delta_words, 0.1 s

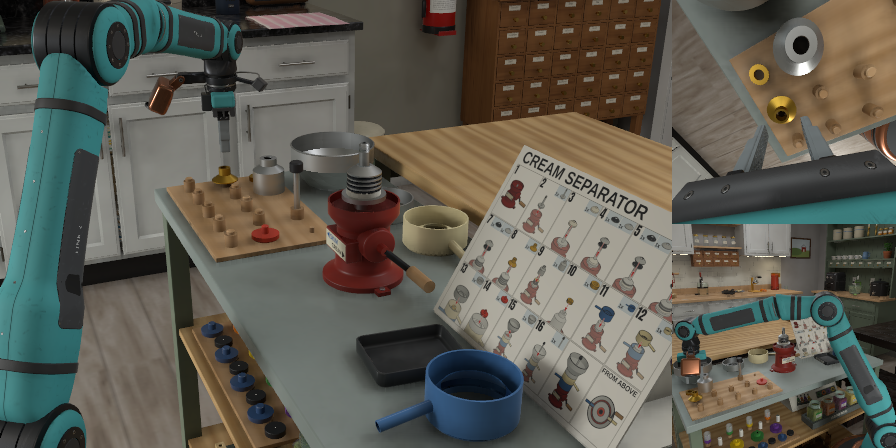R -248 534 1774, 0 100 0, 17 0 -98, 46. Base. Camera 646, 0 38 93, 100 0 0

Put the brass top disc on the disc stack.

R left 2 down 22 away 4 tipaway 0 B500500500
